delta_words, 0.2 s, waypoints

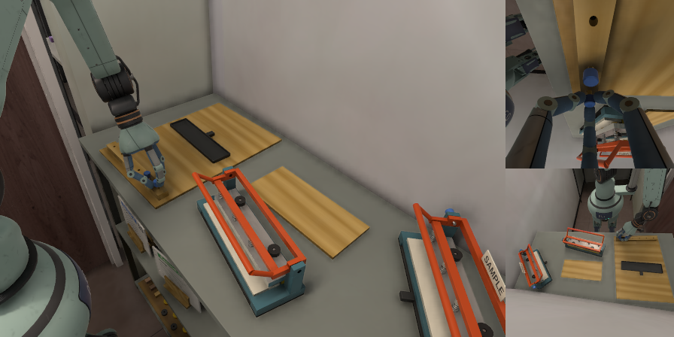R -227 566 642, 33 89 -32, 93 -23 30, 14, tips 0 -15 146, 13 7 146, -13 7 146. Base. Camera 614, 2 63 78, 100 -3 0

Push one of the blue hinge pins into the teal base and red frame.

R up 62 near 1 tipaway 0 close 14t500509496i489494494m509494495 B500500500
